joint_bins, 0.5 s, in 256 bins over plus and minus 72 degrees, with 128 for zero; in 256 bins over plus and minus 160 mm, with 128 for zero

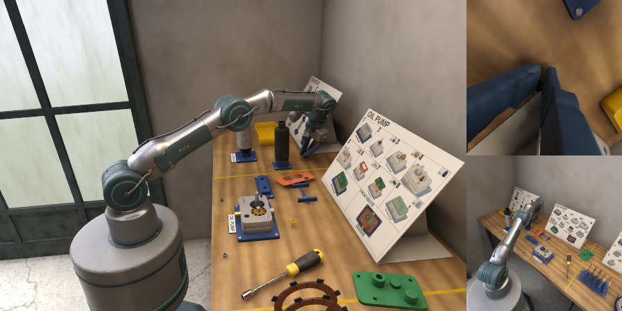R joints -14 62 39 20 84 -16, 728 255 26, -15 31 -94, -43 84 34, 7. Torso joints 32. Base. Camera 236 -830 569, 15 90 -42, 98 -20 -7

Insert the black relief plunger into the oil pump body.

128 128 128 128 128 128 54 128 128 128 128
